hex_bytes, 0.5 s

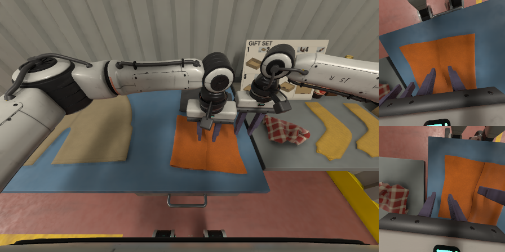R 207 381 309, 2 100 2, -100 1 7, 40. L 65 381 279, 4 99 10, -99 2 12, 40. Base. Head 0 49. Camera 1281, 0 75 66, 100 0 0

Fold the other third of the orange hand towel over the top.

4B08368FC7DC831817A189FE5458697FA7CC867AF5800800800800800
